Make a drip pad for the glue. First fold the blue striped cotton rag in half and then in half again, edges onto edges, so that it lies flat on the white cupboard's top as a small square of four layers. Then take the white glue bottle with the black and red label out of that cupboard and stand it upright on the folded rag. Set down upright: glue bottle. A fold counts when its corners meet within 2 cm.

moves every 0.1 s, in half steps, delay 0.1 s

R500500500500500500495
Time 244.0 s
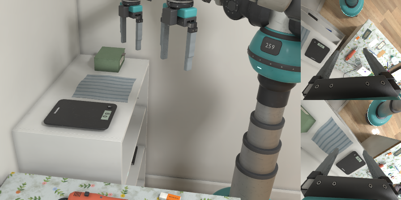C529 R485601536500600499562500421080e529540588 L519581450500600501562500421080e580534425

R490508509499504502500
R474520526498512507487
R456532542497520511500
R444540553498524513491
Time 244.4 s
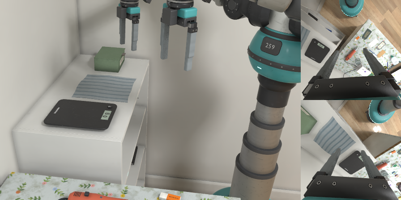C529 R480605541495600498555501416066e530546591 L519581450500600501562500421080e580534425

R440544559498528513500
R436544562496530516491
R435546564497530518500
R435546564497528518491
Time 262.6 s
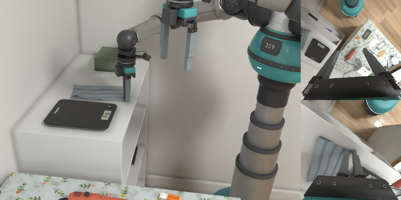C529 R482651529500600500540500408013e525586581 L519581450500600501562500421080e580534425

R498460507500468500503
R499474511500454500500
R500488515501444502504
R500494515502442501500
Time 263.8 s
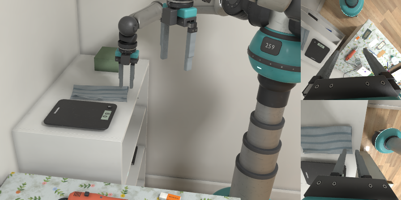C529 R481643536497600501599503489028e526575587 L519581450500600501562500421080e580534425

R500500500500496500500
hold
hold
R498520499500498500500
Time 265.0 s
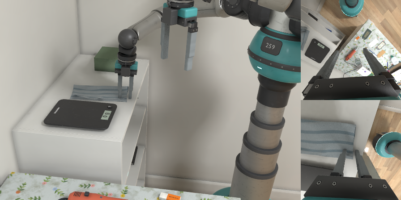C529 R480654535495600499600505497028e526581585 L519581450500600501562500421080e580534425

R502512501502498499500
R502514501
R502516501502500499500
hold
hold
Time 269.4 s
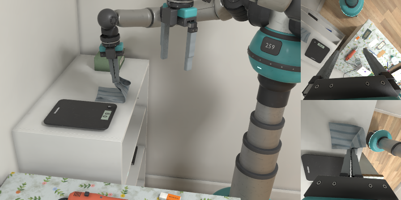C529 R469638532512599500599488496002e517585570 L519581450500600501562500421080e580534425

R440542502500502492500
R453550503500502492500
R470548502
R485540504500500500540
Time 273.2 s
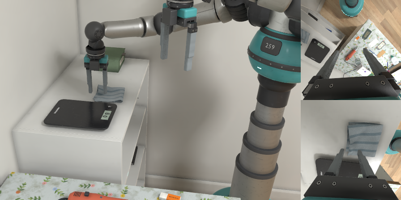C529 R456645533500600500600500494053e516587565 L519581450500600501562500421080e580534425

R547470541500500500523
R546482537
R535488529
R519492517
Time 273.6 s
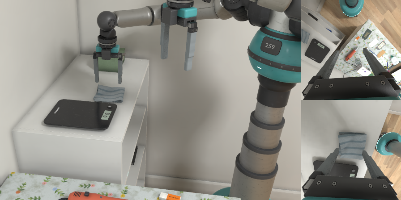C529 R466640541500600500600500494076e521580580 L519581450500600501562500421080e580534425

hold
hold
hold
R499514511
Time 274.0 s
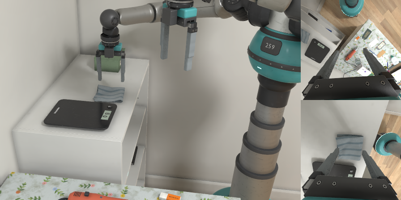C529 R466639542500600500600500494076e522580581 L519581450500600501562500421080e580534425

R498528521
R498538530
R496544530
R497544519
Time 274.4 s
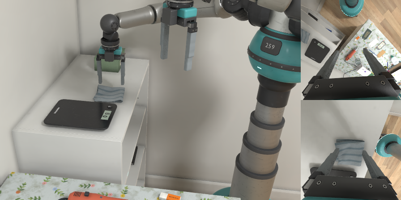C529 R466647547500600500600500494076e523580582 L519581450500600501562500421080e580534425

R500540506
R500530500
R500522500
R500512500
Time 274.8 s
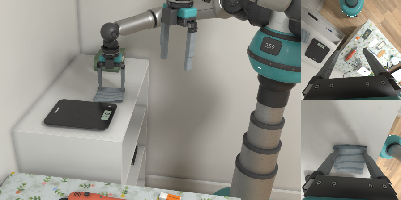C529 R466654548500600500600500494076e524583581 L519581450500600501562500421080e580534425

R502506499
R502484499
R503460495
R503438482
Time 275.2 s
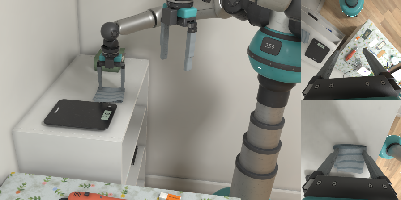C529 R466650548500600500600500494076e524581582 L519581450500600501562500421080e580534425

R506428471499500498503
R507430460
R508438454500500500503
R507450459
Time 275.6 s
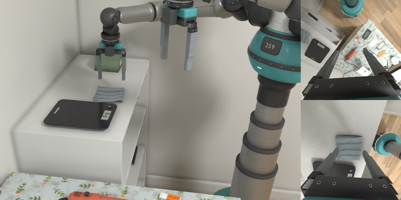C529 R467635540500600500600500494080e521579580 L519581450500600501562500421080e580534425

R508462469
R503480482
hold
hold
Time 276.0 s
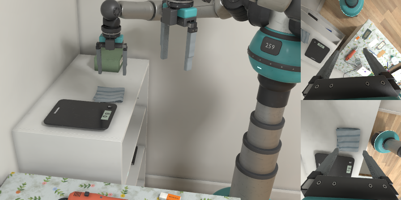C529 R468629535500600500600500494080e520579578 L519581450500600501562500421080e580534425

hold
hold
R496504501500518500500
R490508501502536499495
R486512502502550499500
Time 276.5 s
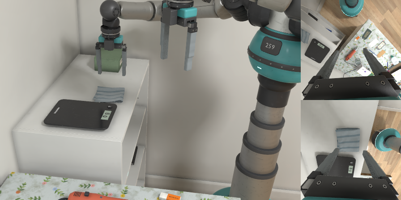C529 R467630536501600500598500481080e519580577 L519581450500600501562500421080e580534425

R482512503502558501492
R480512504501562504500
R480514504501564504497
R482514503502566501500
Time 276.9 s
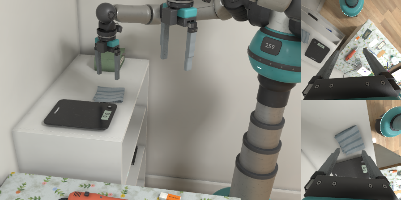C529 R463633536500600501579501439069e518583574 L519581450500600501562500421080e580534425

R482514501502566501497
R480514502501566502500
R480514504501566502497
R480512504502566501500
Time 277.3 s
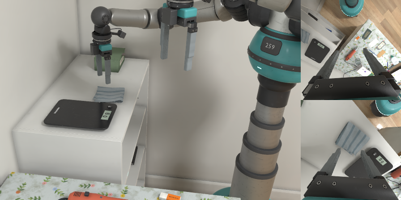C529 R459636537500600502539502408063e517585569 L519581450500600501562500421080e580534425

R482512503502564501497
R482514503502564501500
R482516503502564501497
R482518503502560501500
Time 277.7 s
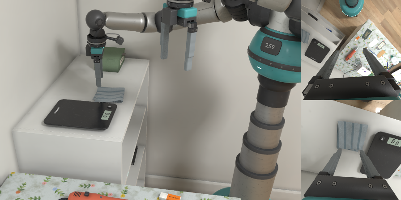C529 R455640537502600503491503400057e515587564 L519581450500600501562500421080e580534425

R484524502501552504500
R490534501501532502500
R499540502500512500500
R500526500
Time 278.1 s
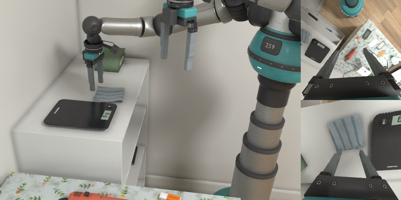C529 R453647538502600503466504406057e515589560 L519581450500600501562500421080e580534425

R500510500
hold
hold
R499518504502500499500
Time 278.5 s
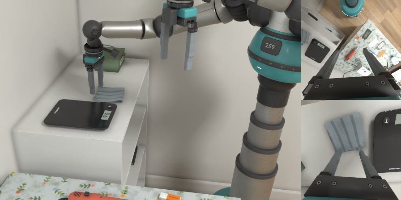C529 R453648538501600503466503406057e515590560 L519581450500600501562500421080e580534425

R500534508
R501536504
R501526502
R498512501
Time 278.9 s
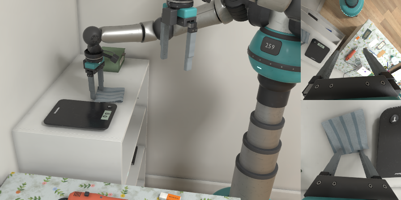C529 R453654539502600504466504406057e516592559 L519581450500600501562500421080e580534425

hold
hold
hold
R501508504502498499504
R501508504500496500508
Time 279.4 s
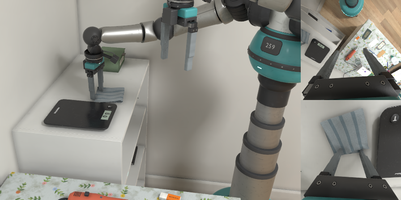C529 R452654539501600503466504406057e515592559 L519581450500600501562500421080e580534425

R502508506500496500500
R502508506500496500504
R502508506502496499500
R502508506502496499504
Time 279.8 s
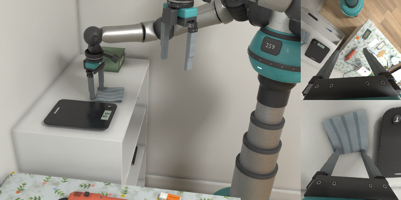C529 R452654540501600503469503405068e516592560 L519581450500600501562500421080e580534425

R502508508502496499500
hold
R502508506501498498500
hold
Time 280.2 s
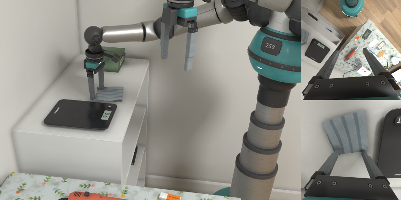C529 R452654540500600503471503404071e516592560 L519581450500600501562500421080e580534425

hold
hold
R503494503
R503476503502500499503
R504456499500498500500
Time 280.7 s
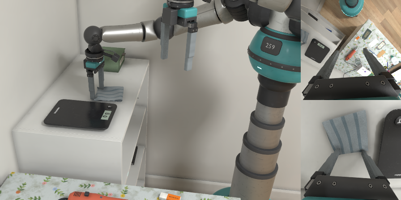C529 R453653541501600503471503404073e516591561 L519581450500600501562500421080e580534425

R510442497498496501503e499478527
R518436497498492501500
R524438495498490501503
R524448495496490501500
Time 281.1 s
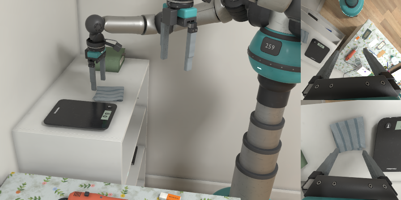C529 R455640540500600502475502403080e517587568 L519581450500600501562500421080e580534426

R518460497496492499500
R510478499
hold
hold
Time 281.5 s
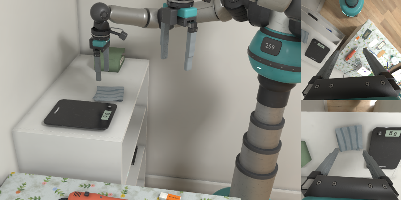C529 R459633540500600500480500402080e518585571 L519581450500600501562500421080e580534426

hold
R490524501502504499492
R478548504504510499480
R471564506504514499500
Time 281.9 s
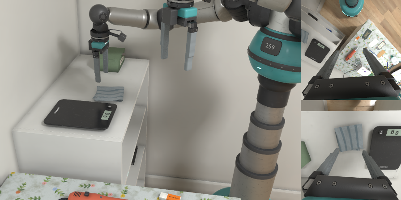C529 R457638540501600502476502403068e517587568 L519581450500600501562500421080e580534425

R471568506504514501492
R481562505502510501500
R490552503
R496538501
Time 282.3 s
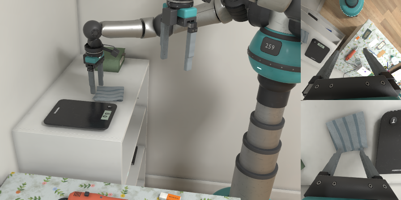C529 R452652541501600503469503405060e515590561 L519581450500600501562500421080e580534425

R500526500
R500512500
R500510500500500500503
R501510502
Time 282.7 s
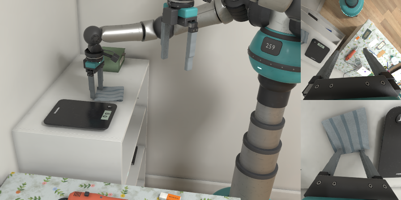C529 R452654541501600503469503405060e516591560 L519581450500600501562500421080e580534425

R501510504500498500507
R502510506
R504510505501498498504
R504510507501498498500
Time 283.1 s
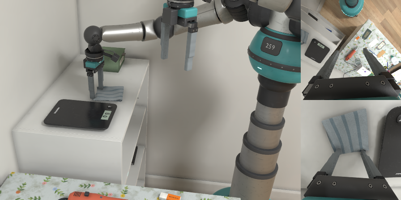C529 R452654541500600503470503405069e516591561 L519581450500600501562500421080e580534425

R502510508500498500504
R502510508500496500500
R502510508501496498504
hold
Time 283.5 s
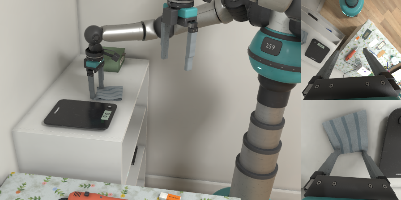C529 R452654543500600502472502404076e516591562 L519581450500600501562500421080e580534425

R504510505
R504510505502498499500
hold
hold
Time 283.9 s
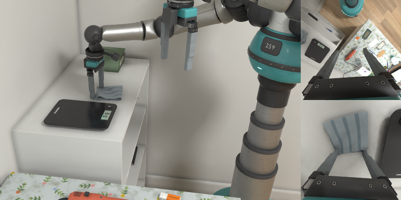C529 R452654543500600502473502404077e516591562 L519581450500600501562500421080e580534425

R503494503
R503476503
R504456499500498500500
R511440495498498501500
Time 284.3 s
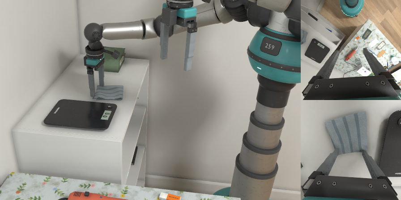C529 R453649543500600503474503404077e516589564 L519581450500600501562500421080e580534426

R520436490498496499500
R525440487498492499503
R523450485498492499500
R520460490498494499500
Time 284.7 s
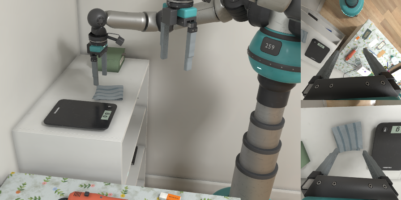C529 R457636540500600501478501402080e517586569 L519581450500600501562500421080e580534426

R511478495
hold
hold
hold
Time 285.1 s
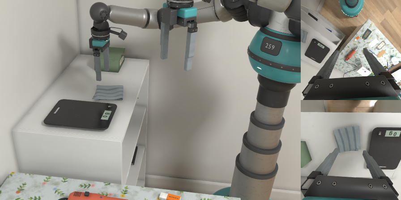C529 R459633540501600500480501402080e517586570 L519581450500600501562500421080e580534426

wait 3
R498502494499498502500
R496506487497492505500
R493510477493486506500
R491514467490482509500
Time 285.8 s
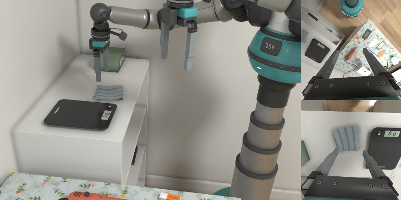C529 R458634538498600499484499401080e518586570 L519581450500600501562500421080e580534425

R490518457489478512500
R490520449485474515500
R489520439482468518500
R490520428479464521500
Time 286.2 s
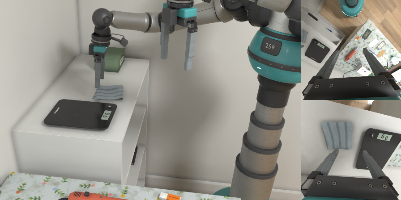C529 R456638528490599488502488401080e519590570 L519581450500600501562500421080e580534425

R492518419478462525500
R496514414477460527500
R501508408473458530500
R504500403471458535500
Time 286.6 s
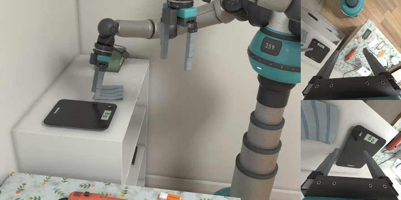C529 R455641509478592466535475410080e522596569 L519581450500600501562500421080e580534425

R510492402468460540500e529540500
R514480404467462545500e534544501
R518468410466466549500e534540503
R520454417465470554500e539538506
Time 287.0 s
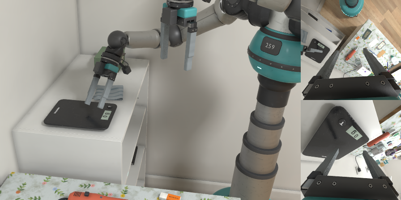C529 R457638488466571438568473432080e529604570 L519581450500600501562500421080e580534425

R523440429464476556500e543538506
R526430445465482560500e546538510
R526420466466492562500e551536512
R525410487466500564500e556534513
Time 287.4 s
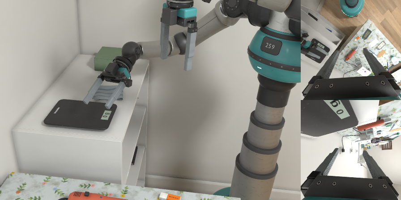C529 R463624475454534418586492449080e539613572 L519581450501600501562500421080e580534425

R524404506466510564500e558530513
R525402522467518559500e557526511
R526402534467526553500
R525410539465532545500e548522499
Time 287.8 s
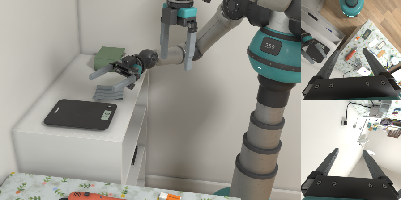C529 R468603478440489420578517439080e552619573 L519581450500600501562500421080e580534425

R524422541462534534500e534516496
R519442545460536522500e530518487
R517458547462538511500e528520480
R515476552465542500500e524520476
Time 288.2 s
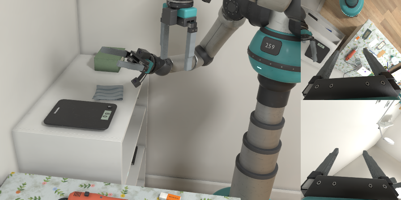C529 R473589487428456446555511417080e560624571 L519581450500600501562500421080e580534425

R510496557469546492500e523520473
R509516562473546485500e525518472
R511532561478544479500e525516472
R516548558484544473500e525516472
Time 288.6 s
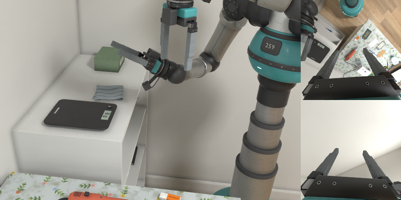C529 R476589500412455484524488404080e566627565 L519581450500600501562500421080e580534425

R521560552489542468500e523514473
R525566545492538463500e522512475
R532570539493532462500e520510476
R536570531497528461500e521510478
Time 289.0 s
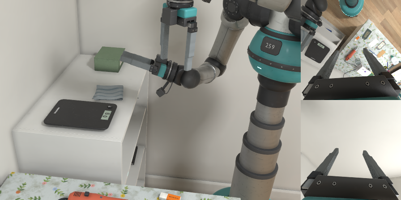C529 R481603511403479514490478403080e571630560 L519581450500600501562500421080e580534425

R540570524501524460500e519508478
R543566519502522462500e517506479
R544560515502518464500e515506481
R542554509503514466500e513506482
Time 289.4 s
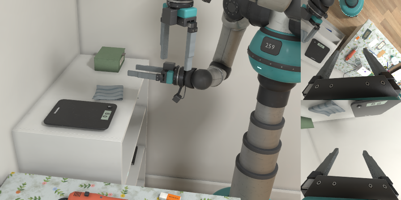C529 R490618516405507531468485406080e575631556 L519581450500600501562500421080e580534425

R539546506503510468500e510504485
R537538504503508472500e509504489
R532532503502506479500e508502491
R525524501503504482500e506502492
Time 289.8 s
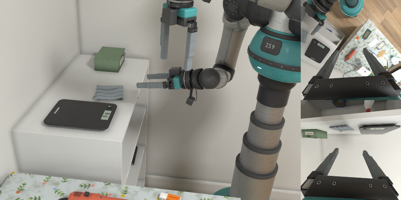C529 R499628517412528538459496409080e577632554 L519581450500600501562500421080e580534425

R517516501502502487500
R509508502
hold
hold
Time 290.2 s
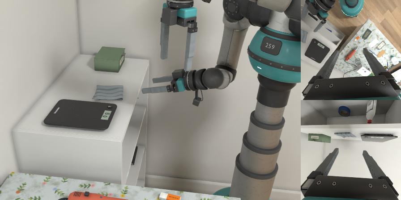C529 R502631517415534539458500409080e578632553 L519581450500600501562500421080e580534425

R500500500
hold
R500500500499500498500
R500504500 L500504500
R500512500e498512499 L500512500e500512500
R500522500e498524499 L500522500e500522500
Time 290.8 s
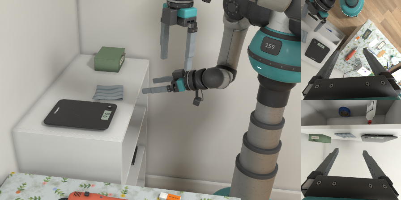C529 R502632517415534539458500409080e578633553 L519582450500600501562500421080e580535425

R499528498e498532499 L500528500e501530502
R500534500e499536498 L500534500e500536500
R500542500e500540500 L500544500e500542500
R500550500e502542501 L500552500e499546498
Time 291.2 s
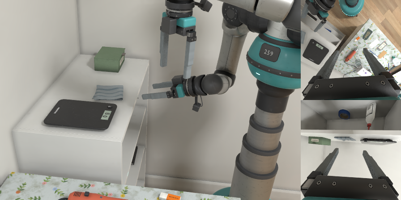C529 R502639517415534539458500409080e578641553 L519589450500600501562500421080e580543425

R500552500e502542501 L500550500e499546498
R500546500e500542500 L500544500e500544500
R500544500e500542500 L500542500e500542500
R500542500e500542500 L500542500e500542500
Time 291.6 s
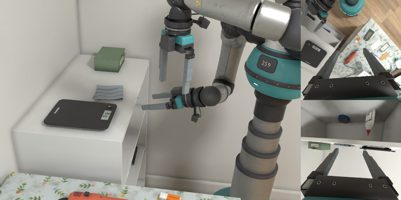C529 R502650517415534539458500409080e578651553 L519600450500600501562500421080e580553425

R500542500e500542500 L500542500e500542500
R500538500e498542499 L500540500e500540500
R500540500e500542500 L500540500e500542500
R500542500e500542500 L500542500e500542500
